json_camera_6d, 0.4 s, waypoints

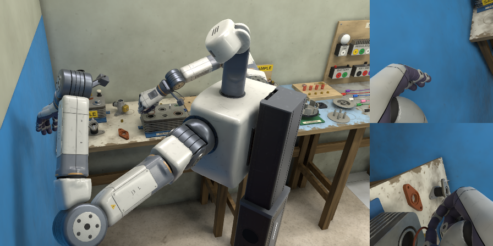R -183 -48 1568, -32 51 79, -82 27 -51, 0, tips 18 39 106, 19 51 107, 6 44 68, -10 42 60, -21 40 55. L -340 36 964, -3 85 52, 79 34 -51, 96, tips 15 12 123, 21 -106 124, 4 -106 125, -13 -107 122, -28 -104 102. Base. Camera 879, 3 -86 -52
{"right": {"position": [-0.183, -0.048, 1.568], "rotation": [0.475, 0.815, -0.331, -0.818, 0.270, -0.508], "gripper": 0.000, "thumb": [0.018, 0.039, 0.106], "index": [0.019, 0.051, 0.107], "middle": [0.006, 0.044, 0.068], "ring": [-0.010, 0.042, 0.060], "little": [-0.021, 0.040, 0.055]}, "left": {"position": [-0.340, 0.036, 0.964], "rotation": [0.610, -0.396, 0.686, 0.792, 0.340, -0.507], "gripper": 0.096, "thumb": [0.015, 0.012, 0.123], "index": [0.021, -0.106, 0.124], "middle": [0.004, -0.106, 0.125], "ring": [-0.013, -0.107, 0.122], "little": [-0.028, -0.104, 0.102]}, "base": [0.000, 0.000, 0.000]}

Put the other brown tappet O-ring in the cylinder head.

{"right": {"position": [-0.183, -0.029, 1.581], "rotation": [0.476, 0.813, -0.335, -0.818, 0.269, -0.509], "gripper": 0.000, "thumb": [0.018, 0.041, 0.105], "index": [0.019, 0.049, 0.106], "middle": [0.006, 0.044, 0.067], "ring": [-0.010, 0.042, 0.060], "little": [-0.021, 0.041, 0.054]}, "left": {"position": [-0.339, 0.035, 0.964], "rotation": [0.610, -0.396, 0.686, 0.792, 0.340, -0.507], "gripper": 0.096, "thumb": [0.015, 0.012, 0.123], "index": [0.021, -0.106, 0.124], "middle": [0.004, -0.106, 0.125], "ring": [-0.013, -0.107, 0.122], "little": [-0.028, -0.104, 0.102]}, "base": [0.000, 0.000, 0.000]}
